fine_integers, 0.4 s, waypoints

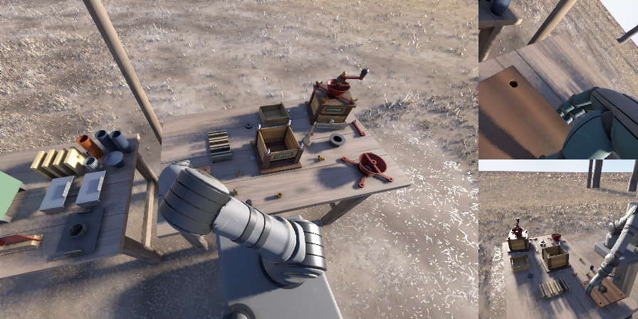R 453 283 843, 0 0 -100, 100 0 0, 57, tips 13 4 105, 18 74 106, 3 74 105. Base. Head -11 54. Camera 11 145 1526, 57 -12 -81, -20 -98 0
45296,28277,84285,-22188,-22236,-85,5681,1305,447,10488,1834,7361,10552,317,7414,10503,0,0,0,-2002,9481

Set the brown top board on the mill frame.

45747,27153,87325,-22170,-22219,-38,4258,1788,5774,8565,1714,3766,9650,335,5318,10086,17,-4,4,-2001,9451
